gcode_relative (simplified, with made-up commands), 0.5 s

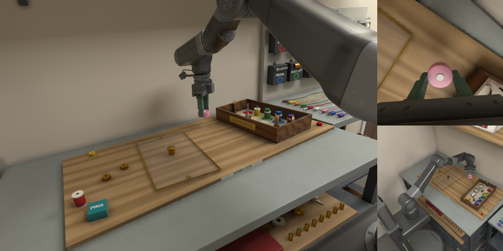R 785 -58 92, 0 0 -100, 64 -77 0, 47. Base. Camera 27 353 381, 85 -37 -38, -44 -90 -9

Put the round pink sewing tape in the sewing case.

G91 G1 X0.9 Y-113.4 Z15.0 A0.0 B0.0 C0.0 S43.0
